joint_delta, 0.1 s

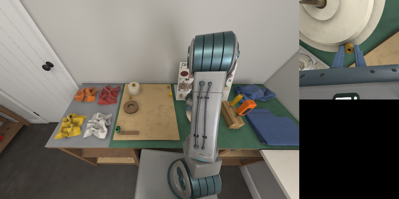R joints -15 29 -29 122 24 34 91, 474 -69 85, 0 0 -100, -84 54 0, 21. Torso joints 530. Base. Camera 0 158 716, 64 7 -77, 10 -99 0

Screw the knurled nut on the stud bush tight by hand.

R498501497501504500510479 B500500500
